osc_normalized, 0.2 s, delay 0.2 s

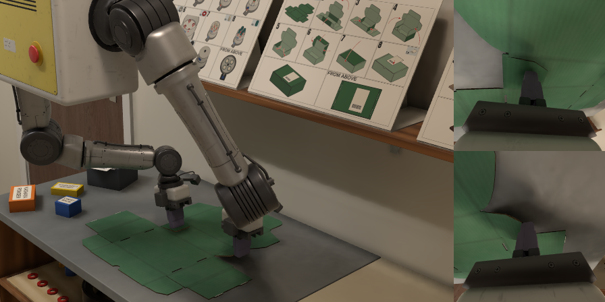R 357 -174 38, 0 -1 -100, -1 -100 1, 0. L 359 83 21, 0 -21 -98, -1 -98 21, 0. Base. Camera -735 -1294 855, 64 69 -34, 74 -68 1

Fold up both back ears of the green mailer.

[0.007, 0.138, 0.044, 0.000, 0.000, 0.000, 1.00, 0.000, 0.000, 0.000, 0.000, 0.000, 0.000, 1.00, 0.000, 0.000, 0.000]
